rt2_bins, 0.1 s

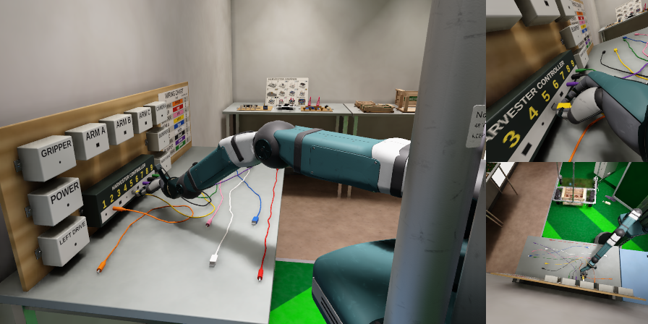R 756 527 67, 24 87 -42, 96 -27 0, 2, tips 17 35 124, 16 60 126, 6 45 63. Base. Camera -289 388 491, 93 -18 -31, -19 -98 -1

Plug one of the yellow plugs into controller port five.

0 128 128 128 128 128 128 255 128 128 128 128 128 128 128 128 128 128 128 128
